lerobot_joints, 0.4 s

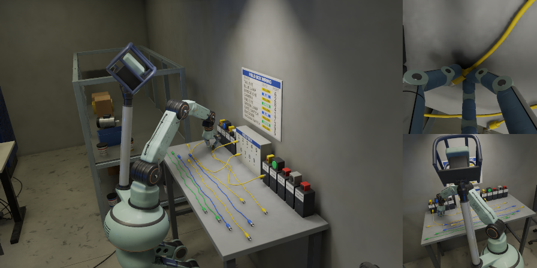R joints -30 31 79 2 48 -137, 515 334 20, 12 21 -97, -96 27 -7, 4, tips 0 -21 145, 3 1 145, -7 2 146. Torso joints 149. Base. Camera -449 -1506 937, 41 84 -37, 88 -46 -7
{"j1.pos": -30.0, "j2.pos": 30.7, "j3.pos": 79.2, "j4.pos": 1.9, "j5.pos": 47.9, "j6.pos": -137.2, "grip.pos": 3, "thumb_x.pos": 0.0, "thumb_y.pos": -20.8, "thumb_z.pos": 145.1, "index_x.pos": 2.7, "index_y.pos": 0.7, "index_z.pos": 145.0, "middle_x.pos": -6.6, "middle_y.pos": 1.9, "middle_z.pos": 146.5, "t1.pos": 148.6, "forward.pos": 0.0, "left.pos": 0.0, "turn_left.pos": 0.0}

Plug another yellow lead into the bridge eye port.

{"j1.pos": -31.4, "j2.pos": 25.6, "j3.pos": 81.0, "j4.pos": -0.6, "j5.pos": 50.5, "j6.pos": -128.1, "grip.pos": 15, "thumb_x.pos": 0.0, "thumb_y.pos": -0.3, "thumb_z.pos": 134.6, "index_x.pos": -24.3, "index_y.pos": -13.3, "index_z.pos": 123.1, "middle_x.pos": 23.4, "middle_y.pos": -14.1, "middle_z.pos": 122.6, "t1.pos": 148.8, "forward.pos": -0.1, "left.pos": 0.0, "turn_left.pos": 0.0}
